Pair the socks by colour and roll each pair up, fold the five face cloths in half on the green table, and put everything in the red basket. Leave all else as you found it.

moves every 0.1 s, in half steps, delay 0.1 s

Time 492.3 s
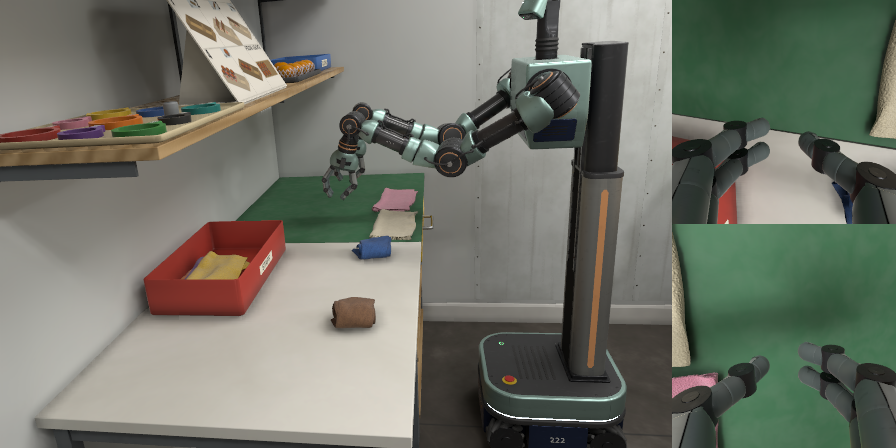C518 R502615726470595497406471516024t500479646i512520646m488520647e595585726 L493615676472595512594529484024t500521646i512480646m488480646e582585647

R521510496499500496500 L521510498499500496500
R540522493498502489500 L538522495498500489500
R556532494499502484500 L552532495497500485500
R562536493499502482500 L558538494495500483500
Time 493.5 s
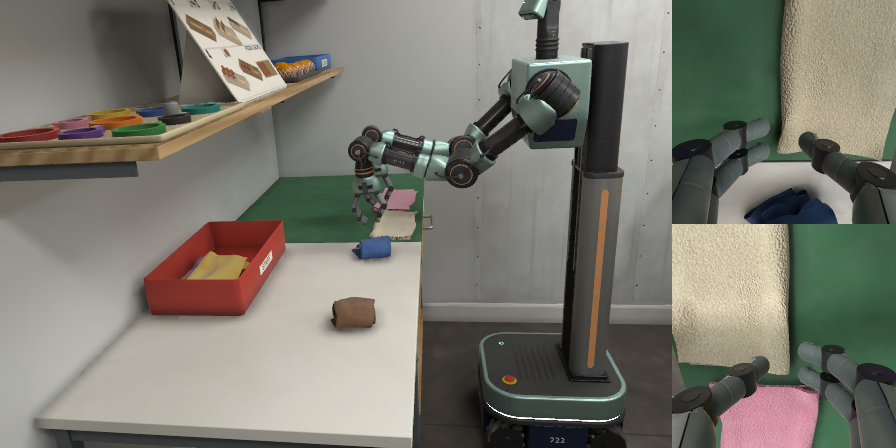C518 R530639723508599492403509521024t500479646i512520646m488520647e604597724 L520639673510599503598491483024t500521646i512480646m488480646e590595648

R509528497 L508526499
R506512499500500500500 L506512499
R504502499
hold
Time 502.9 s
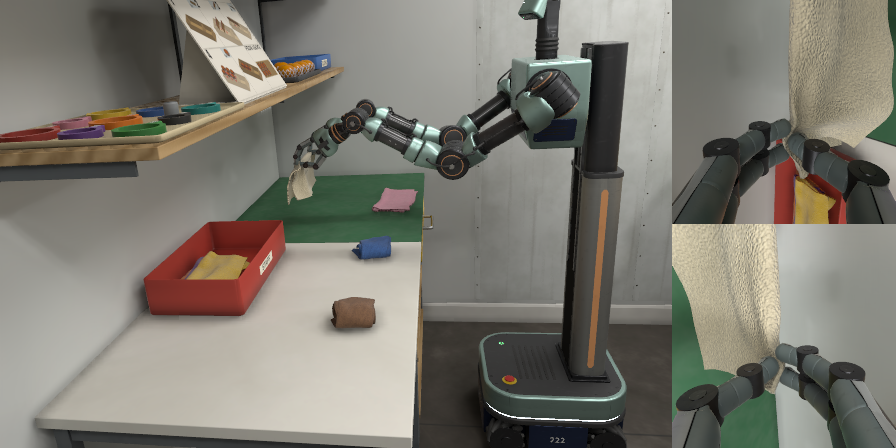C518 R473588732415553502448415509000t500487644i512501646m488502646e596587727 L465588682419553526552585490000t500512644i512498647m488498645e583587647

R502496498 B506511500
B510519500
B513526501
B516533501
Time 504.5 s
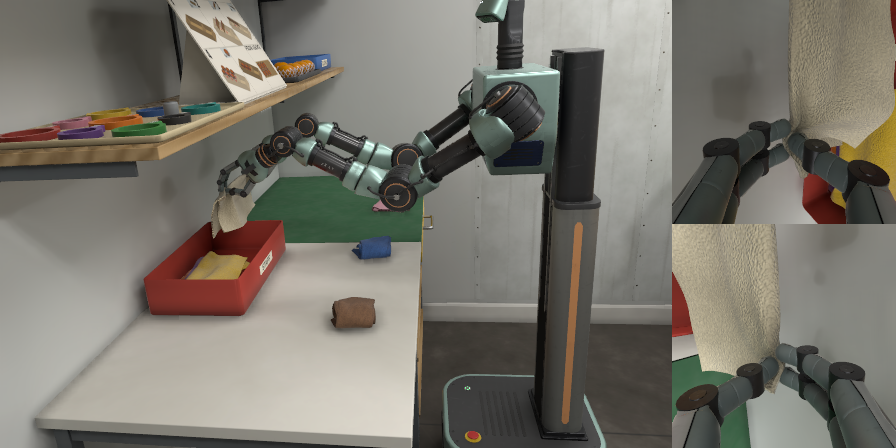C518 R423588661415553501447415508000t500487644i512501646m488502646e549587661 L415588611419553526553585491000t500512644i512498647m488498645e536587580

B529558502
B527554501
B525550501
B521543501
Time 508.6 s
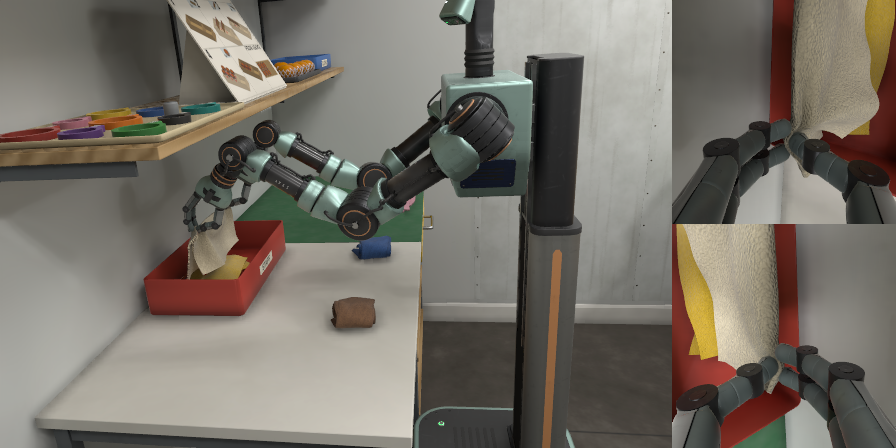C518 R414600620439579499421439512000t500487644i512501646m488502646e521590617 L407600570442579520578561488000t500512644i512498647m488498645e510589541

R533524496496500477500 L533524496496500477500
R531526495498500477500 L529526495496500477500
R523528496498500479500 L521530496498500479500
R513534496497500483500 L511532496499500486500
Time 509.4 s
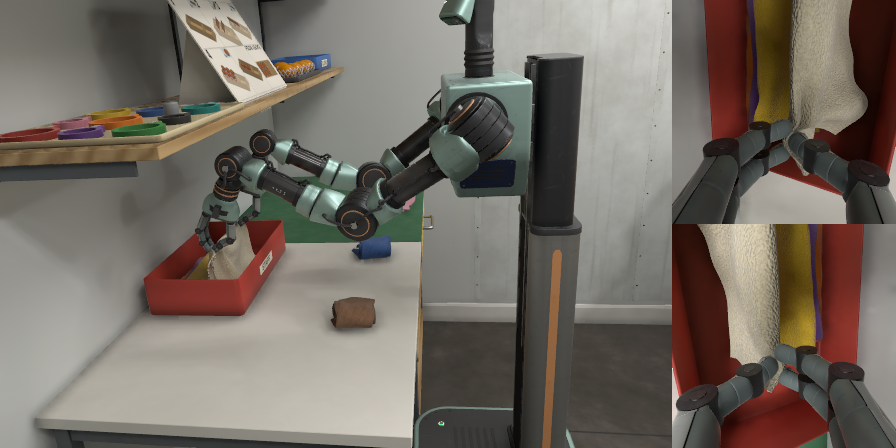C518 R421614619456590496411457514000t500487644i512500646m488501646e521591618 L414614569459590517589543486000t500512644i512498647m488498645e510590540

R466522506503500515500 L467522504503500515500
R467526504501500514500 L469526505503500515500
R469528505501500516500 L469528505503500517500
R471528505503500517500 L471528505503500517500
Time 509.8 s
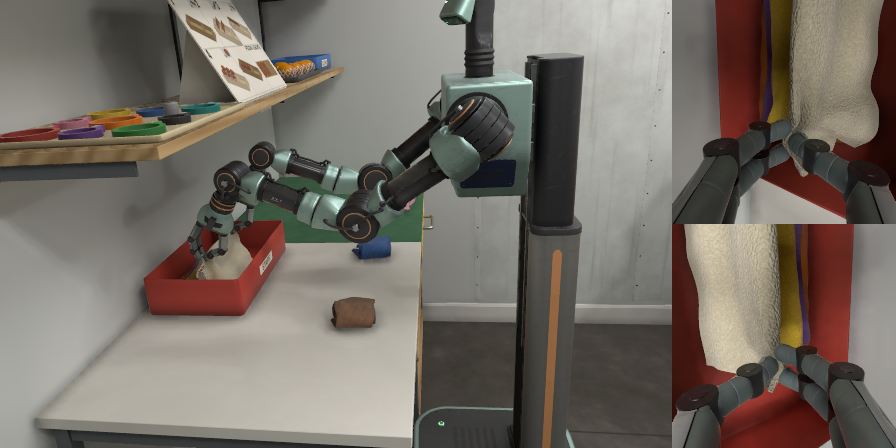C518 R414620620447585498416448513000t500487644i512500646m488502646e522591619 L406620570450585518584552487000t500512644i512498647m488498645e510591539

R473530505503500517500 L471528505503500517500
R471528505503500519500 L471528505503500517500
R471526505503500519500 L471526505501500518500
R469526505503500519500 L469526505503500519500
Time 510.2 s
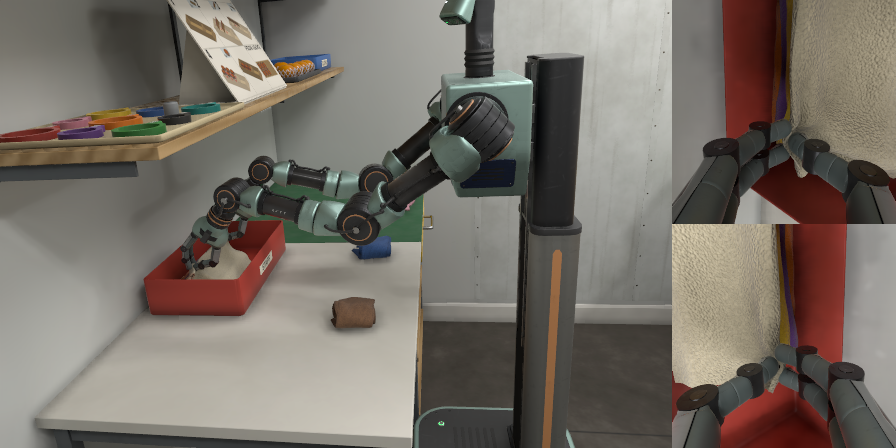C518 R407626621437578499422438512000t500487644i512500646m488502646e523593620 L399626572441578520578562488000t500512644i512498647m488498645e510591537

R466524506503500519500 L467524504503500519500
R466522506503500519500 L465520504503500519500
R471516505501500514500 L471516505503500517500
R479510504502500513500 L479512502502500513500
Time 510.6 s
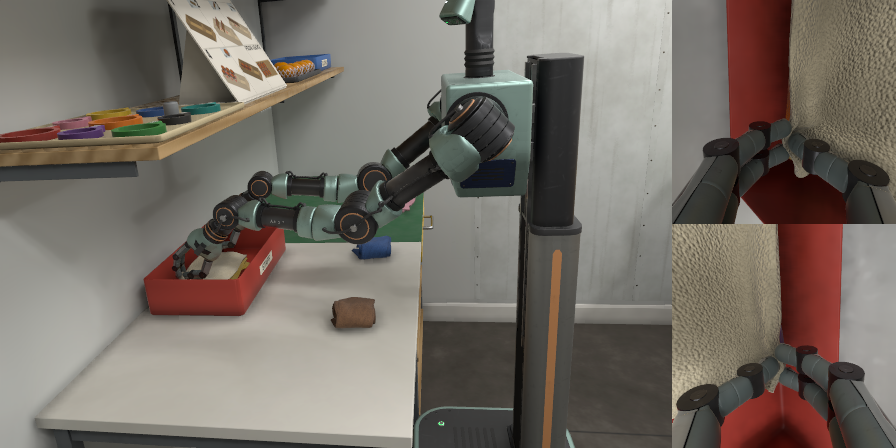C518 R399632623428569501431428511000t500487644i512500646m488502646e521591621 L391632573431569521569572489000t500512644i512498647m488498645e508589536

R487506502500500510500 L487506502501500508500
R494504501501500506500 L494502501501500506500
hold
hold
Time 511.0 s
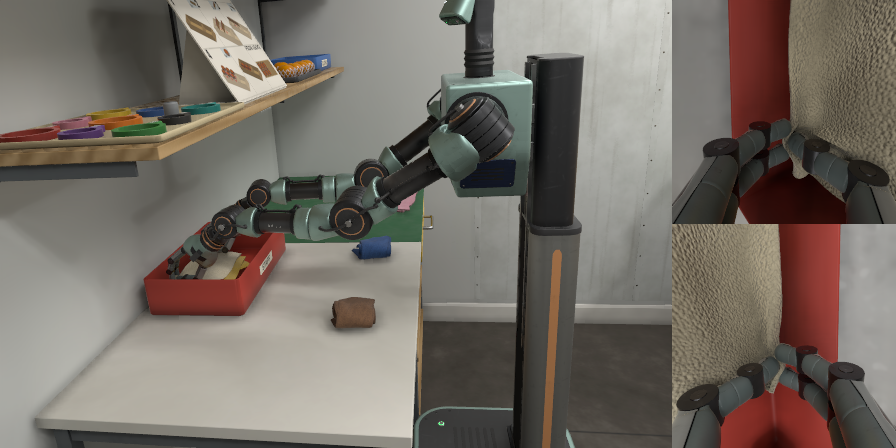C518 R395634623423564501436424510000t500487644i512500646m488502646e520589622 L387634574427564522564576490000t500512644i512498647m488498645e506587536

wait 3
R502496500t500519490i500485491m500485491 Lt500480490i500517490m500514492
R502494500t500509496i500499497m500498496 L502494498t500491496i500503496m500502497
R502492500t500496501i500514500m500513500 L502492498t500504500i500488499m500487500
R502492498t500492502i500518501m500517501 L502492500t500509502i500483500m500483501
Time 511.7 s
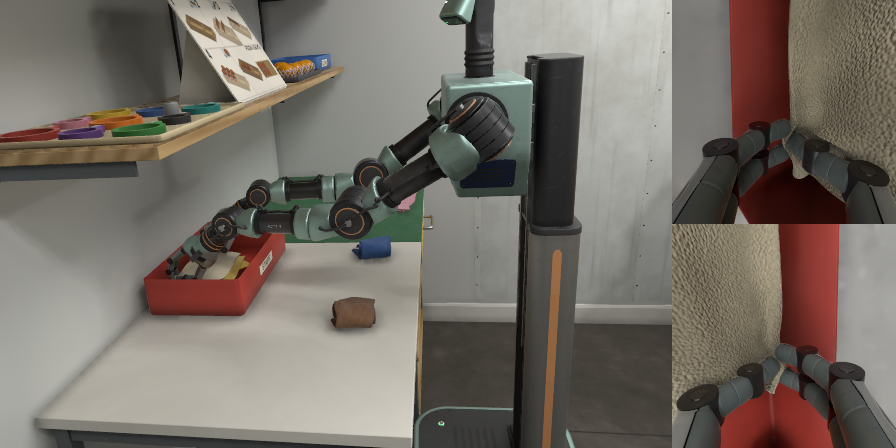C518 R395634623423564501436424510000t500487643i512502646m488503646e520589623 L387634574426564522564577490000t500512644i512497647m488498645e506587536

Rt500490503i500519501m500517501 L502494500t500511502i500483500m500483501
Ri500511501m500511501 Lt500509502i500489501m500489501
Rt500497500i500504500m500504500 Lt500503500i500496500m500496500
Rm500499500 L504498499
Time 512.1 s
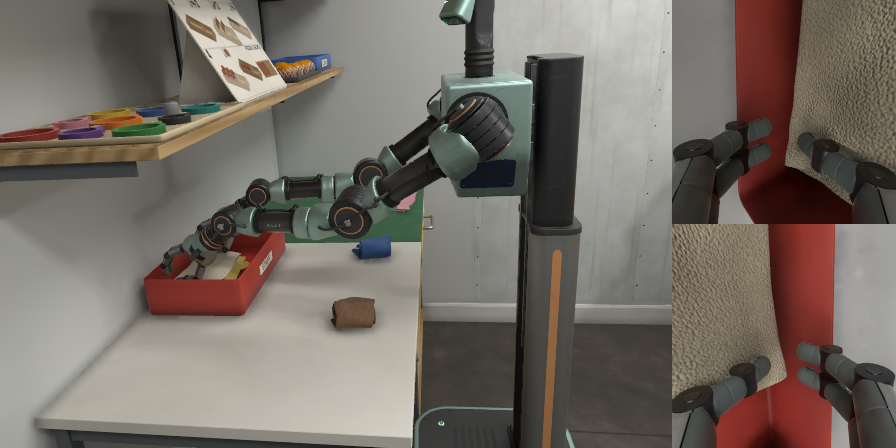C518 R395633623423564501436423510024t500479646i512520646m488521647e519589622 L387633574426564522563577490024t500521645i512480646m488480646e506587536

Ri500499500 Lt500499500i500501500m500501500
Rm500499500
Rt500501500 L504498499
L506498499
hold
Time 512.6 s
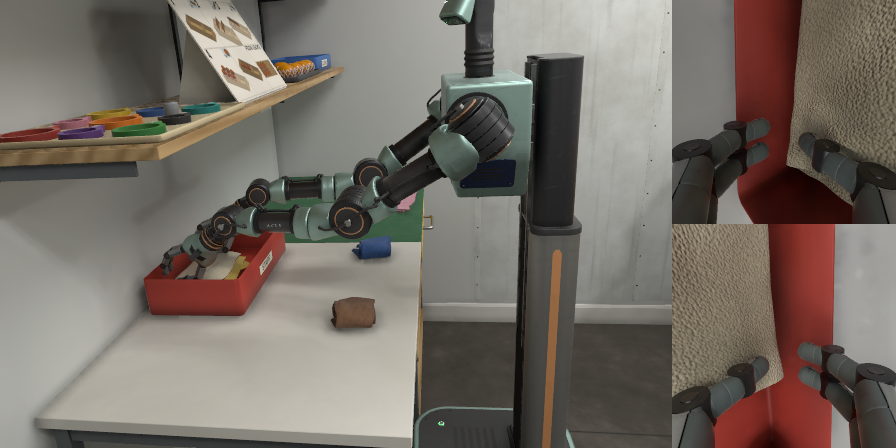C518 R395633623423564501436423510025t500479645i512520646m488520647e519589622 L387633574426564522563577490024t500521645i512480646m488480646e506587536

hold
R504496501
hold
R504494501 L502494498
R504490499 L503490496
R504482499 L501480496
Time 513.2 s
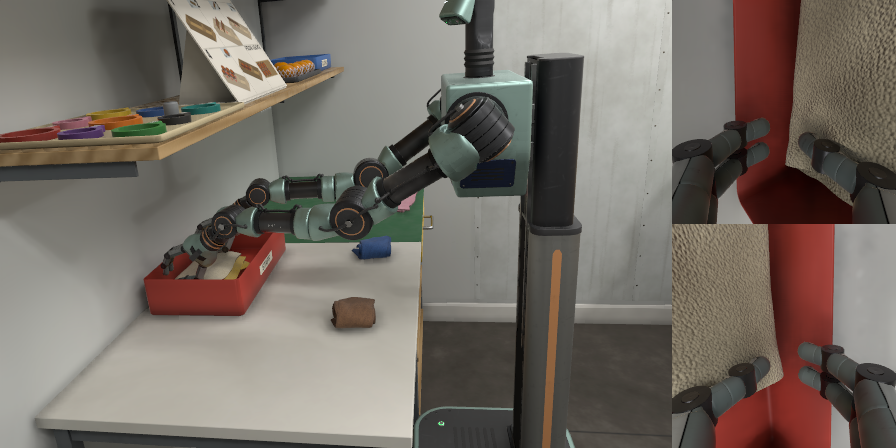C518 R395633623423564501436423510024t500479645i512520646m488520647e520589622 L387633574426564522563577490024t500521645i512480646m488480646e506587536

R502470498 L501470494
R506456499499502496500 L505456495499502496500
R515448497498502489500 L513450494498500487500
R527446495499502484500 L525444494497500483500
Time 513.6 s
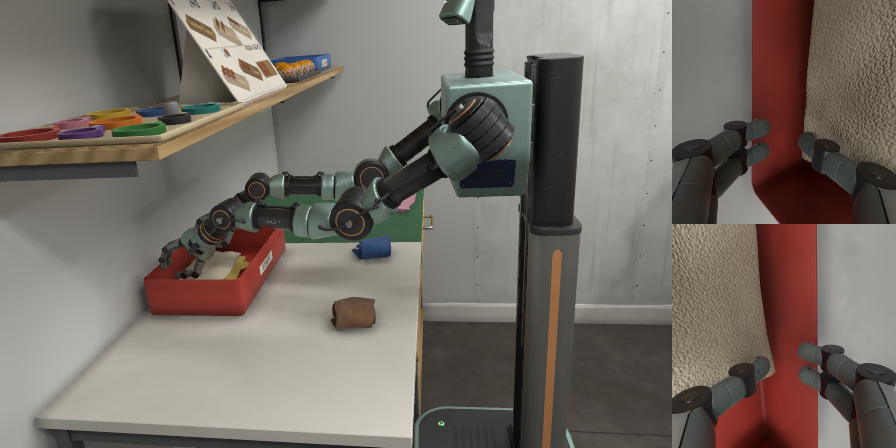C518 R395628623424565502435424511024t500479645i512520646m488520647e520589622 L387628573427565522564576490024t500521645i512480646m488480646e506587536

R540452493500502480500 L540450495495498481500
R546462494498502477500 L548464494494498479500
R548472494498500475500 L548472492494500475500
R548480492497500473500 L548480492495500473500
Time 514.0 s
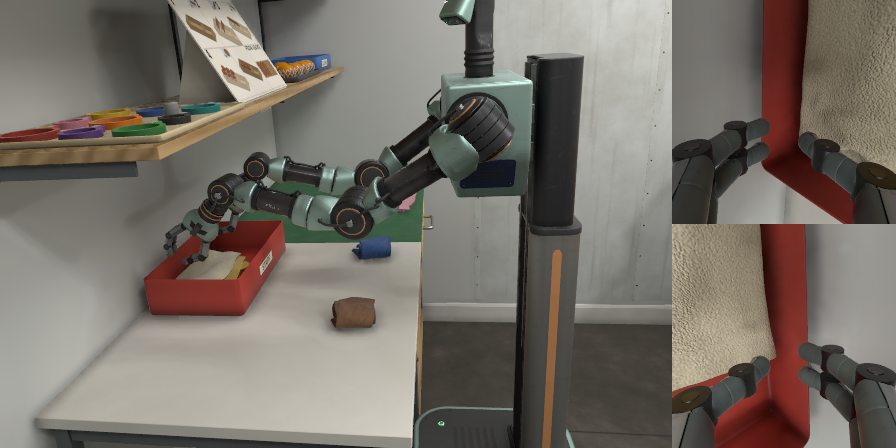C518 R402618622434575502426434512024t500479645i512520646m488520647e520589620 L394618571436575519574566488024t500521645i512480646m488480646e507587538

R548484490497500471500 L548484492495498473500
R550486491497502471500 L552486493493498472500
R554488491497502471500 L554488491493500470500
R552490491497500473500 L554490491495500473500
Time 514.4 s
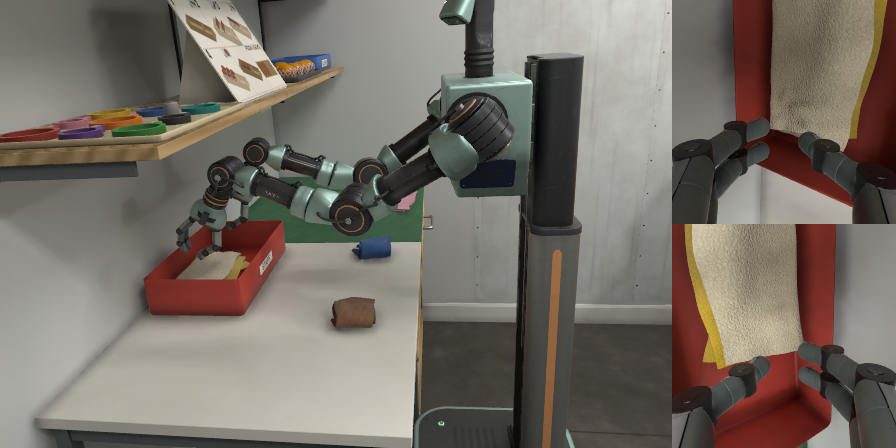C518 R413615620450586500414450514024t500479645i512520646m488520647e519587619 L405615570452586515586550486024t500521645i512480646m488480646e507586539

R550492493496500475500 L550492491496500475500
R540494495498500479500 L540496493497500481500
R527496497498500487500 L527498497496500487500
R517498497499500494500 L516498499
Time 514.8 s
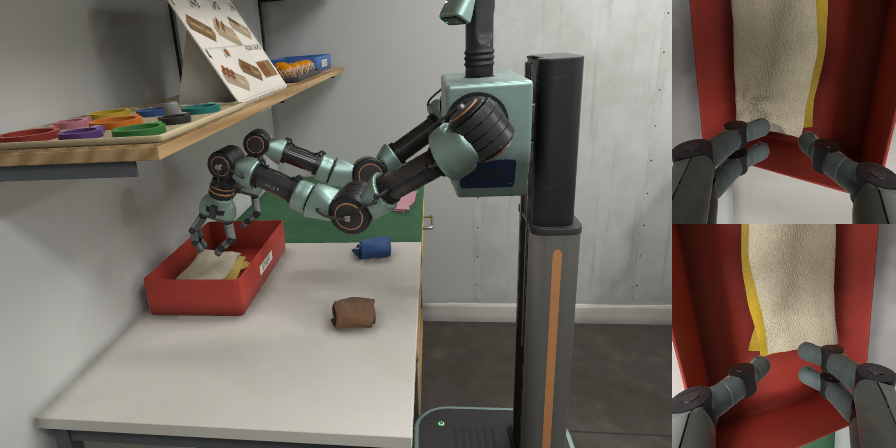C518 R423614619465594498407466515024t500479645i512520646m488520647e518586618 L415614568468594513593534485024t500521645i512480646m488480646e506585539

hold
L504498499
hold
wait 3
R502498500 L500498500
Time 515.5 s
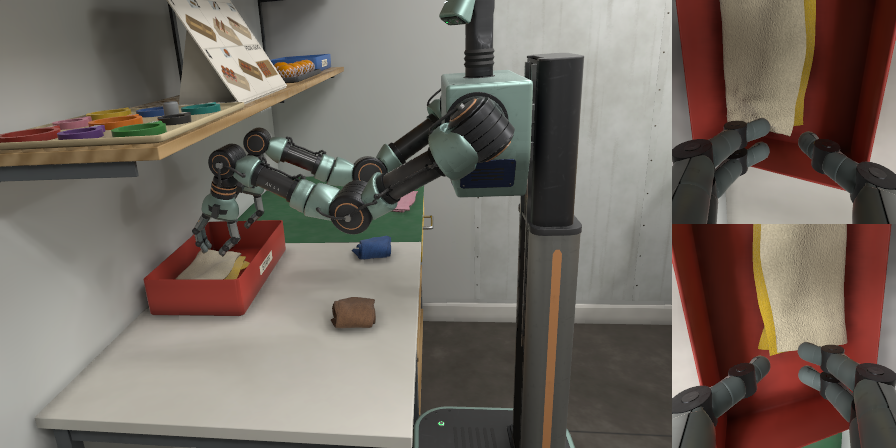C518 R425614618468595498406469515024t500479645i512520646m488520647e518586618 L417614568470595512594531485024t500521645i512480646m488480646e506585540

hold
hold
R502498500
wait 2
B499497500
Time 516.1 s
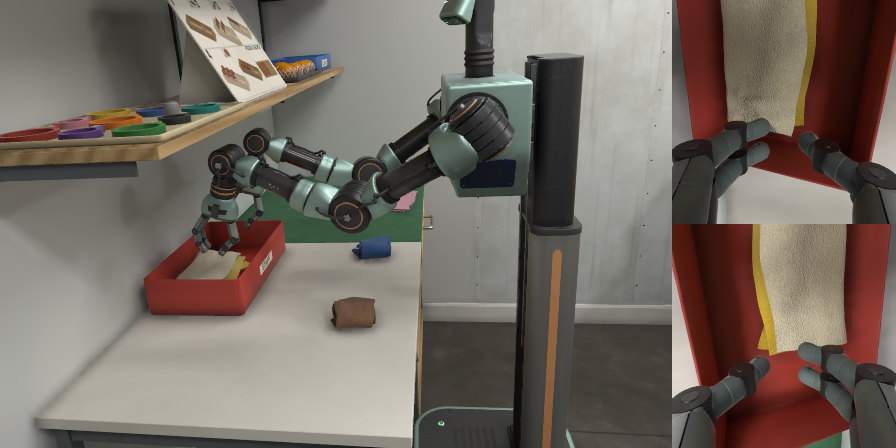C518 R424614618468595498406469515024t500479645i512520646m488520647e518586618 L416614568470595512594531485024t500521645i512480646m488480646e506585540

B497492500
B496485499
R505496505500500500500 B494480499
B492474499
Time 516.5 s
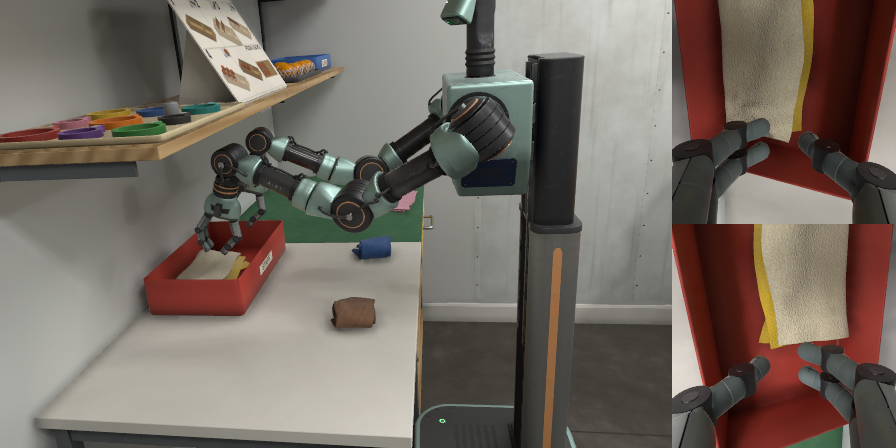C518 R426614622468595498406469515024t500479645i512520646m488520647e520586621 L418614571470595512594531485024t500521645i512480646m488480646e508585543

B490468499
B489463498
B487458498
B486454498
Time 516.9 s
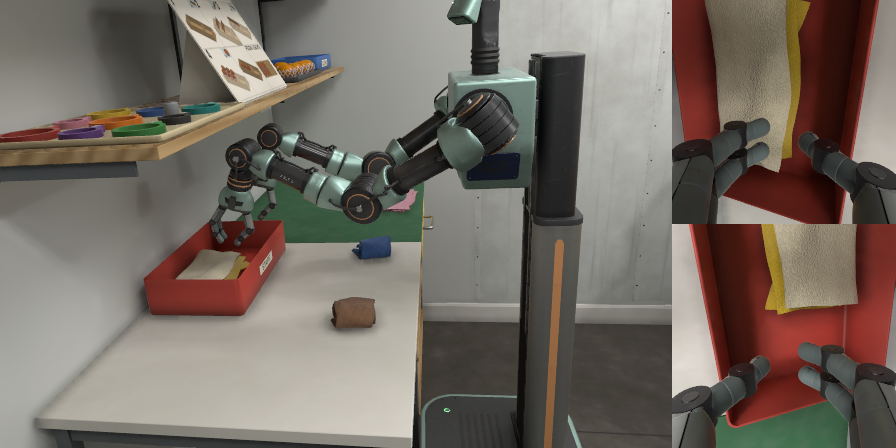C518 R433614636468595498406469516024t500479645i512520646m488520647e526586634 L424614586470595512594531484024t500521645i512480646m488480646e513585555

B484448497
B483444497
B481440497
B481438497
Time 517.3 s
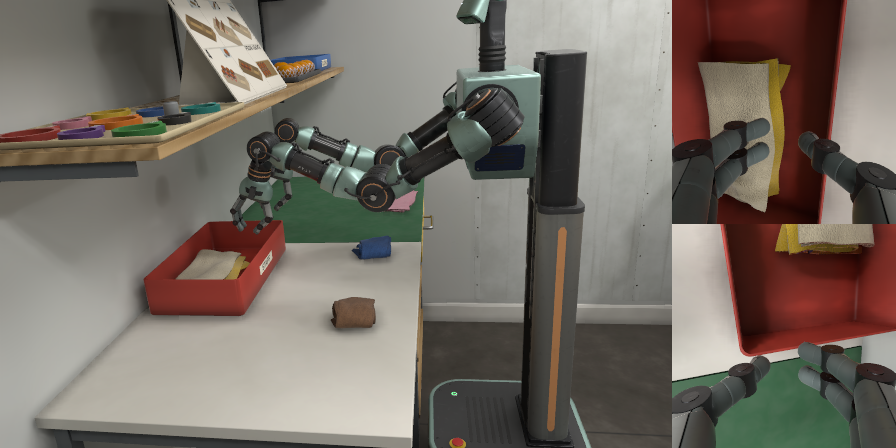C518 R443614659468595499406469516024t500479645i512520646m488520647e536586654 L434614608471595512594531483024t500521645i512480646m488480646e523585576

B480434497
B479433497
B478431496
B478429496
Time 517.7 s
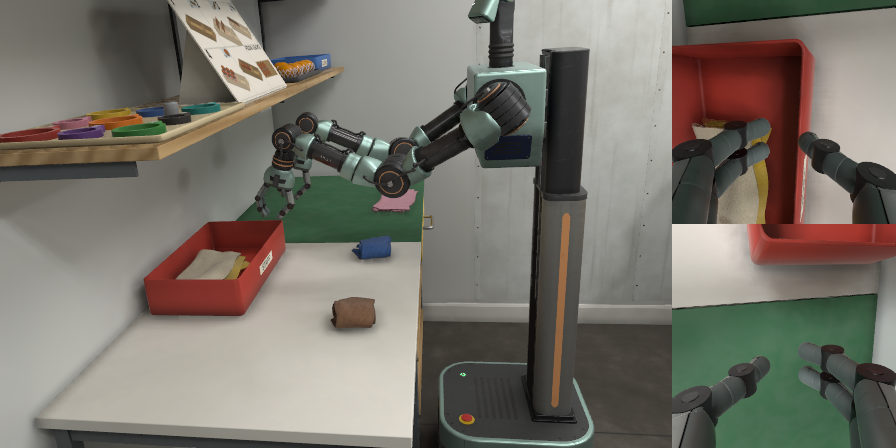C518 R457614687468595499407469517024t500479645i512520646m488520647e549586681 L448614636471595512593531482024t500521645i512480646m488480646e535585603

B478427497
B478427497
B477426496
B477428496
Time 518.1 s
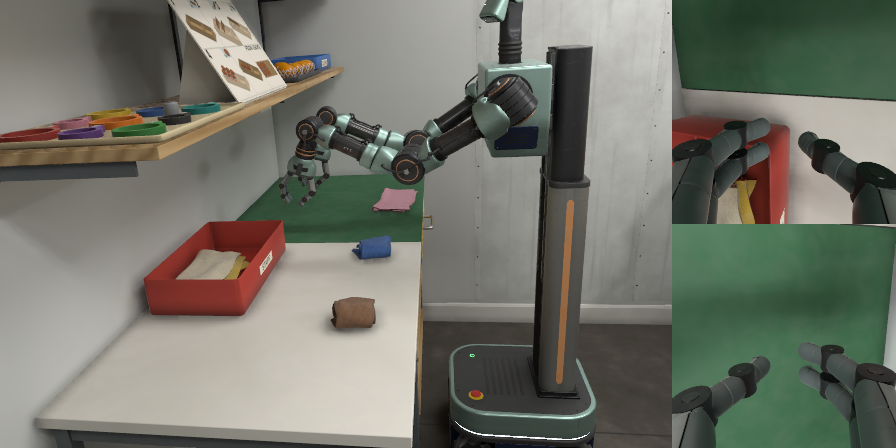C518 R472614717468595499407469518024t500479645i512520646m488520647e564586710 L462614667471595513593531482024t500521645i512480646m488480646e549585632

B478430496
B479431497
B480433497
B480435497
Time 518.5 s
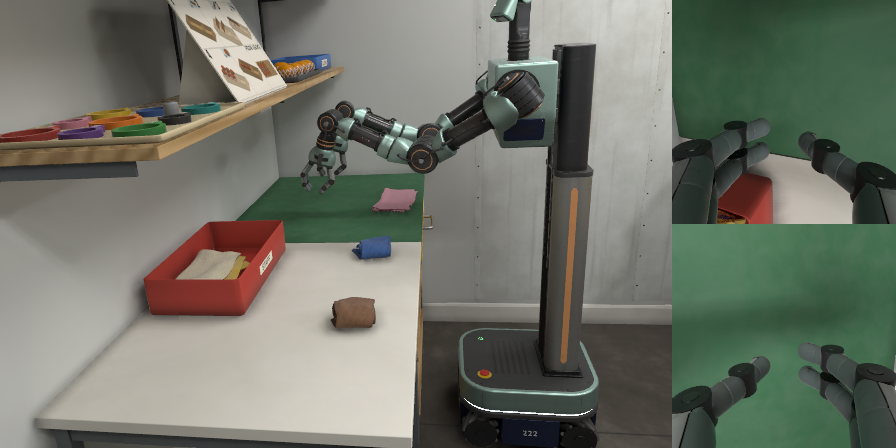C518 R487614746468595499407469519024t500479645i512520646m488520647e579586739 L477614696471595513593531481024t500521645i512480646m488480646e563585661

L502498498 B481438497
B482443497
B483446497
B484450498
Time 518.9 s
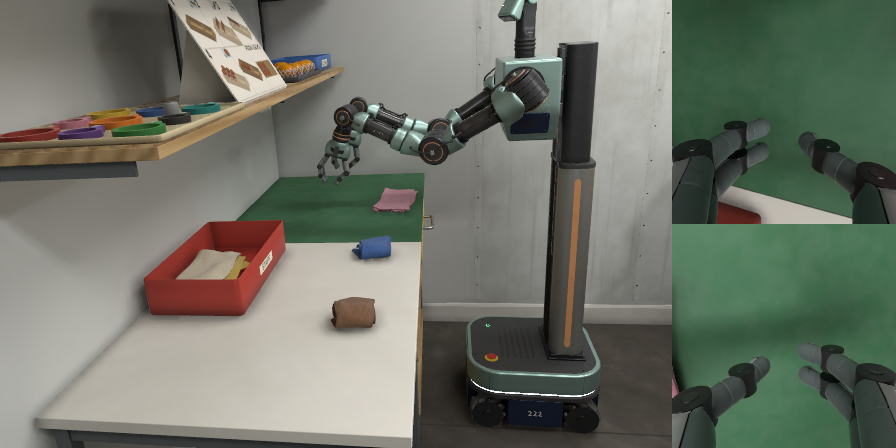C518 R500614772468595500407469520024t500479645i512520646m488520647e592586763 L489614722471595513593531480024t500521645i512480646m488480646e576585686

B486455498
B488461498
B490466498
B491470499
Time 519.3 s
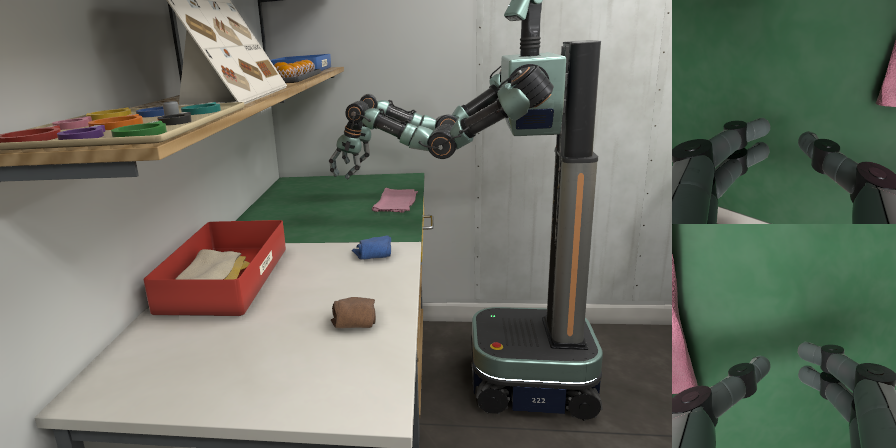C518 R510614790468595500407469521024t500479645i512520646m488520647e602586782 L499614740471595513593531479024t500521645i512480646m488480646e586585704

B493476499
B495482499
B497489499
B498494500
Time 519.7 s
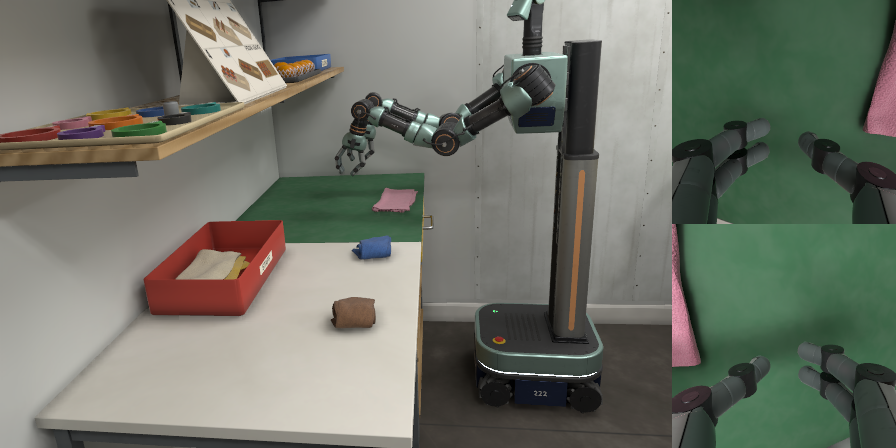C518 R515614799468595500407469521024t500479645i512520646m488520647e608586792 L503614749471595513593531479024t500521645i512480646m488480646e591585714

hold
hold
hold
hold
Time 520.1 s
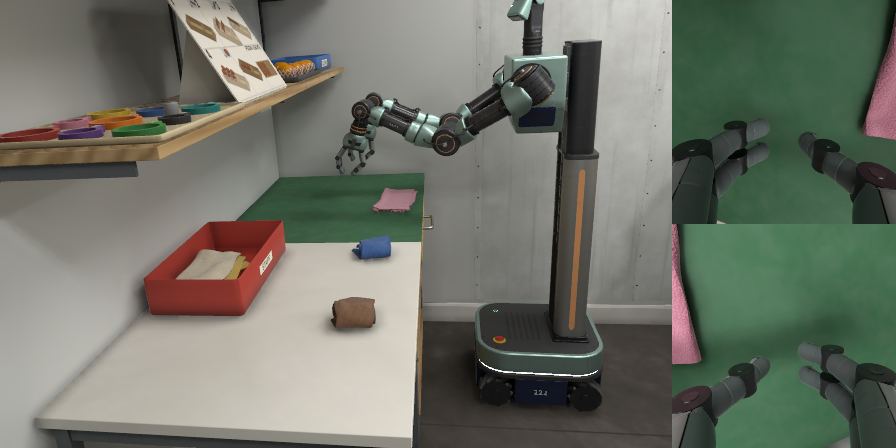C518 R515614799468595500407469521024t500479645i512520646m488520647e608586793 L504614749471595513593531479024t500521645i512480646m488480646e592585716

hold
R511504498500500498500 L511504498498500498500
R521512496499500494500 L519512495499500494500
R536524492498498489500 L532524493498502489500
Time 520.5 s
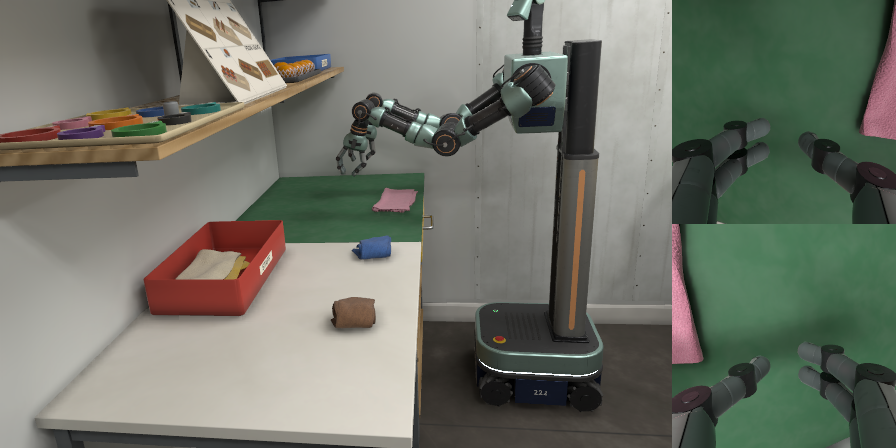C518 R516615799469595500407470521024t500479645i512520646m488520647e609586793 L505615749472595513593530479024t500521645i512480646m488480646e592585716

R548534490497498483500 L544534492495502485500
R555542487497498481500 L550542491493502481500
R557544490498500479500 L550544491494502479500
R555546489496498477500 L548546490494504477500
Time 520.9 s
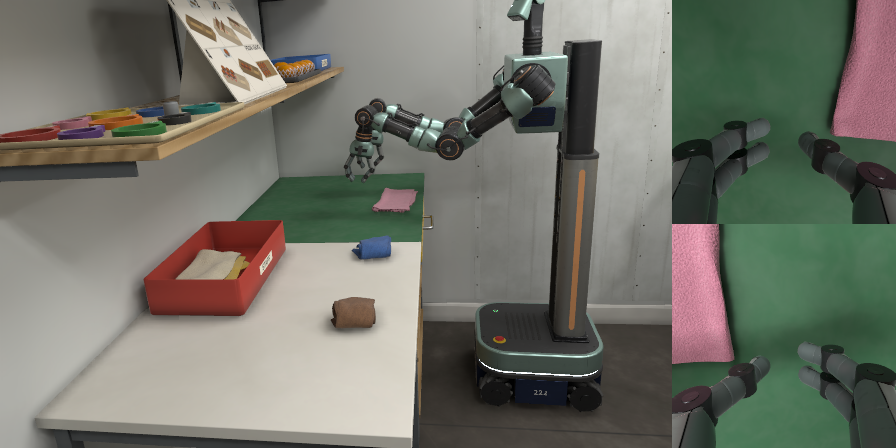C518 R526623797481598498404481520024t500479645i512520646m488520647e612591792 L514623747484598510596518477024t500521645i512480646m488480646e595589716

R551546489494498475500 L546546492494504477500
R548550490495498471500 L542550491492504474500
R542552491495498471500 L538552493491504472500
R532554493496498475500 L530552493492502476500
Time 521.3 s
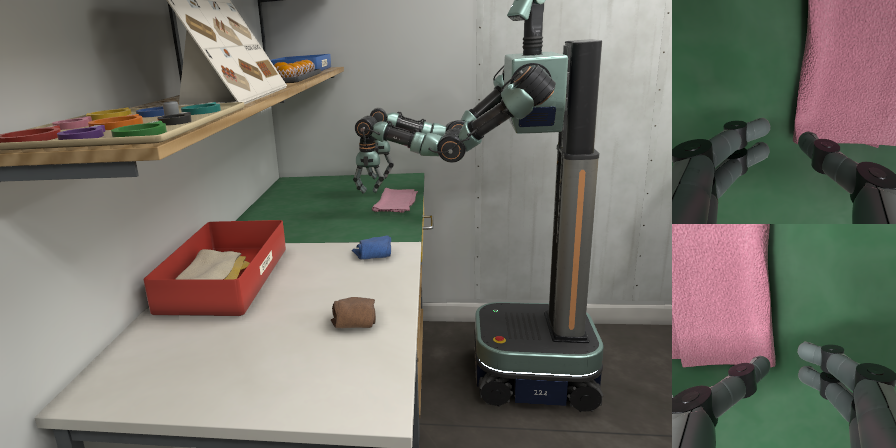C518 R537634795500600494402501519024t500479645i512520646m488520647e614594791 L523634746502600505596499473024t500521645i512480646m488480646e596591715

R525554494497498481500 L523552496495502483500
R517542497 L517542497
R508526499 L511526498500500498500
R504512501 L506512499
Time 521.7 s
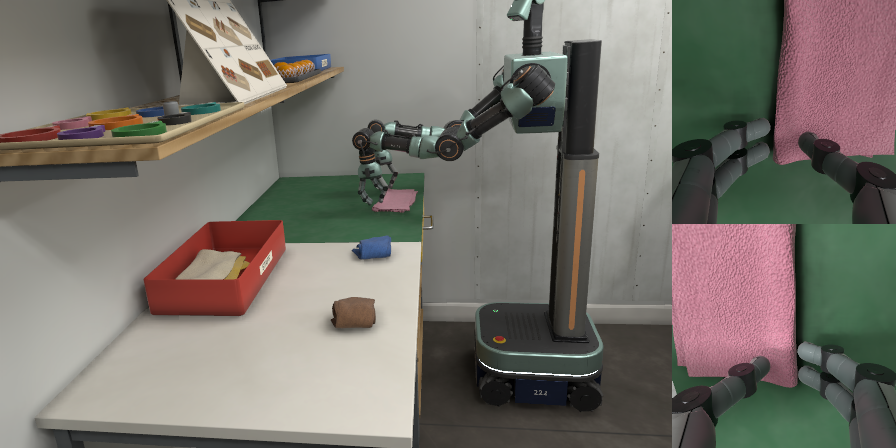C518 R541644794511599493402512518024t500479645i512520646m488520647e614594793 L527644745513599501595488472024t500521645i512480646m488480646e594589714

L502502498500500500500
L502498498
R502498498
hold
hold
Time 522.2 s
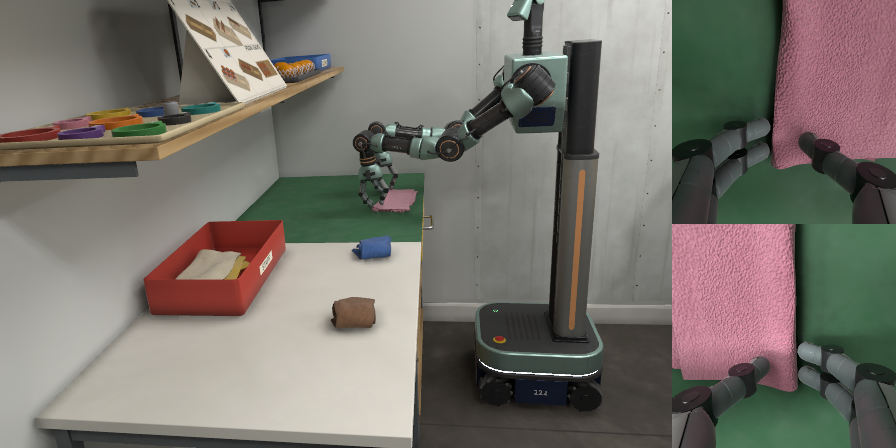C518 R541645794511599493402512518024t500479645i512520646m488520647e614594793 L528645745513599502595488472024t500521645i512480646m488480646e594590714

L502498500
hold
R502498498
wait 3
R504500499 L504502499
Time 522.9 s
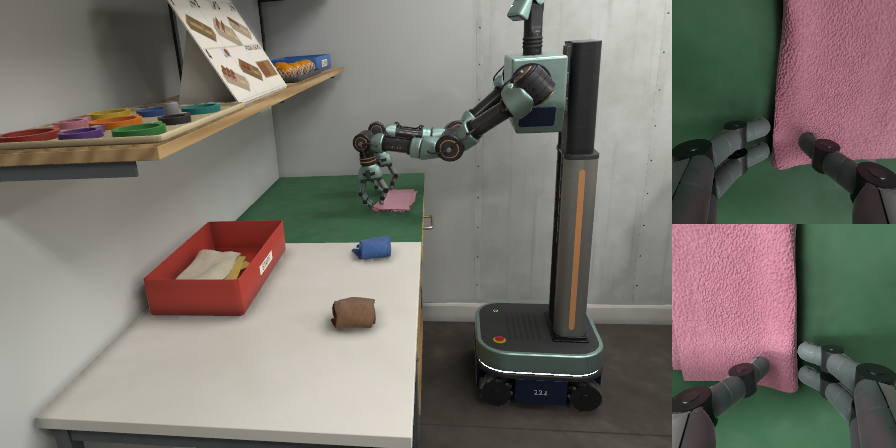C518 R541645794511599493402512518024t500479645i512520646m488520647e614594793 L528645745513599502595488472024t500521645i512480646m488480646e594589714

R504508499 L504510499
R502514498 L504514499
R502516500 L502516498
R502512500 L502514500
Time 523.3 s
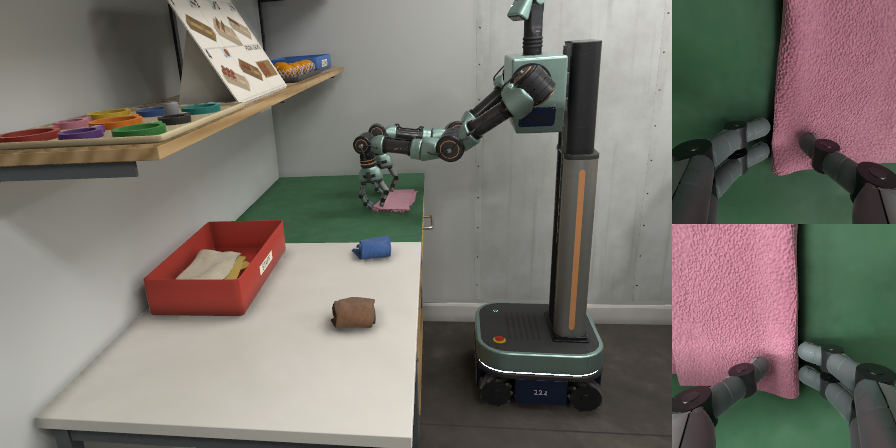C518 R541648793511599493402512518024t500479645i512520646m488520647e615595793 L528647745513599502595488472024t500521645i512480646m488480646e595590714

R504510501 L504510499
hold
R504506501 L504508499t500499500
Rt500499500 Lm500500501
hold
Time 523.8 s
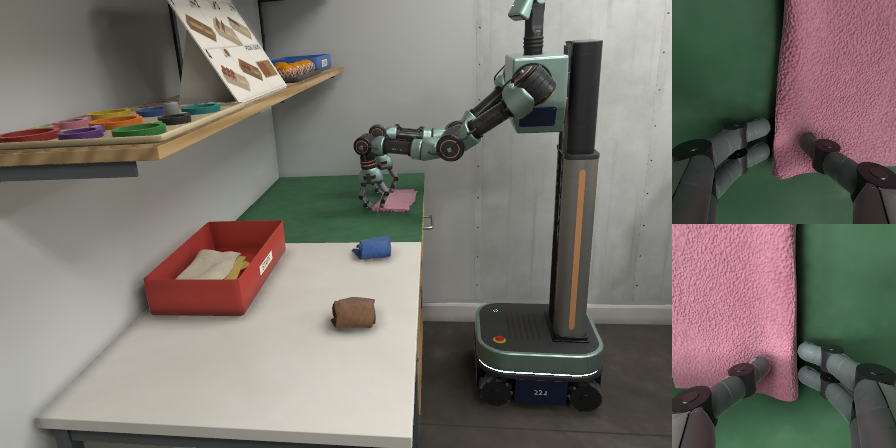C518 R541648793510599493402511518024t500479645i512520646m488520646e615594793 L528648745512599502595489472024t500521645i512480646m488480646e594589714

Lm500499502
Rt500500501
Rm500501501
Rt500504500i500495500m500496500 L504508499t500495500i500505500m500504501
Rt500505500
R504508501t500506500i500495500m500496500 L504506499t500494500i500505500m500505500
R504506501i500495500m500496500 Lt500499499i500505500m500506500
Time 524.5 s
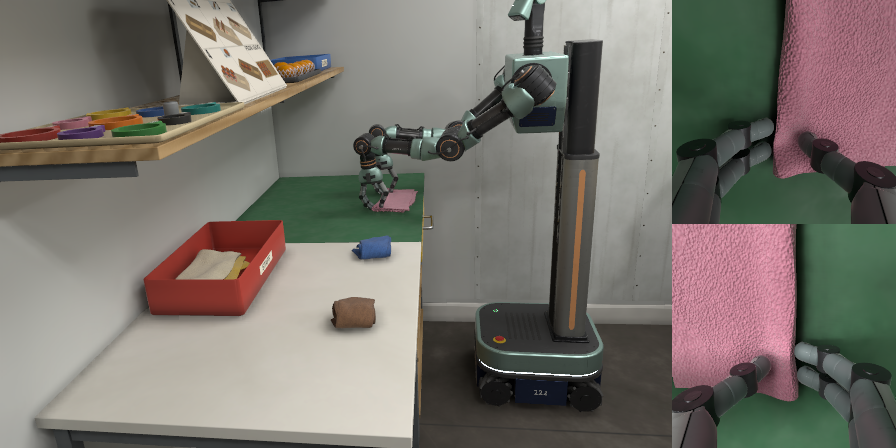C518 R541648793510599493402511518020t500480646i512516647m488518646e615594793 L527648745512599501595489472020t500520646i512484647m488482647e594589714

Rt500501499i500495500m500496500 Li500505500
Ri500495500m500496500 Li500505500m500506500
Ri500495500m500496500 Li500505500m500506500
Ri500495500m500496501 Li500505500m500506500
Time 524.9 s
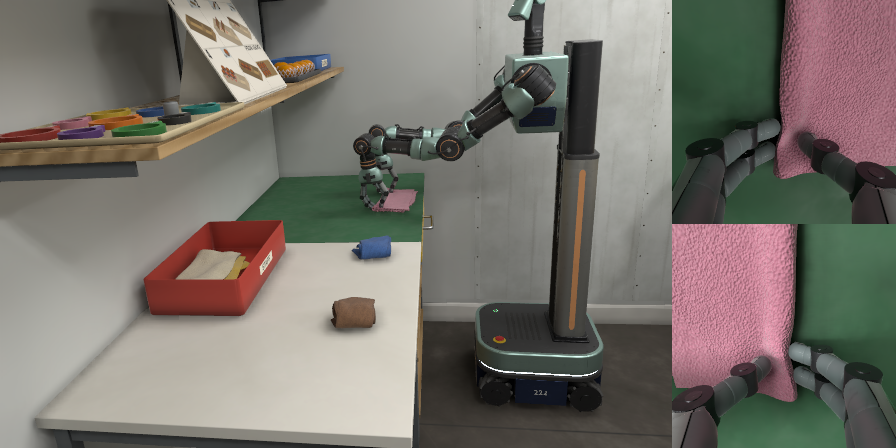C518 R541648793511599493402512518016t500480646i512511647m488515646e615594793 L527648745512599502595489472016t500521645i512489647m488486647e594589714

Rt500501500i500494500m500496501 Li500505500m500506500
Rt500501500i500494500m500495500 Lt500499500i500505500m500506500
Ri500494500m500494500 Li500506500m500506500
Ri500493499m500493499 Li500506499m500507499
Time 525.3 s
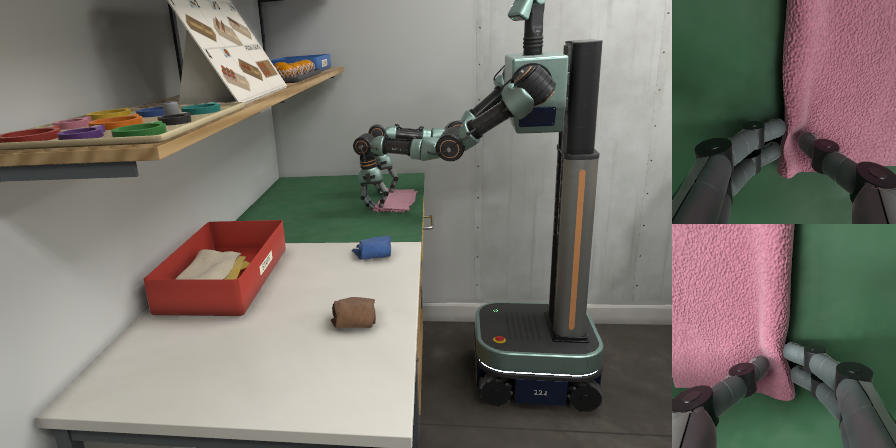C518 R541648793510599493402511518013t500479646i512507648m488512647e615594793 L527648745512599502595489472011t500521645i512494647m488491647e594589714

R504504501m500494500 Li500506499m500507499
Rm500494499 Lm500507499
Rm500494499 Lt500490496i500508496m500508496
R506506499m500493499 Lt500479492i500515492m500515492
